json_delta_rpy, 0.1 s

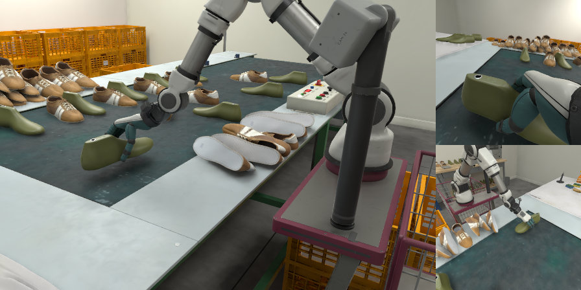R 904 156 47, 16 44 -88, 99 -12 12, 59, tips 15 9 125, 21 83 125, 3 85 125, -13 87 122. Camera 149 905 477, 45 -82 -36, -87 -49 4

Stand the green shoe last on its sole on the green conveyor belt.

{"arm": {"position": {"x": 2.0, "y": -6.5, "z": -3.9}, "rotation": {"roll": 0.1, "pitch": 0.0, "yaw": -0.5}, "grip": 0.46}}
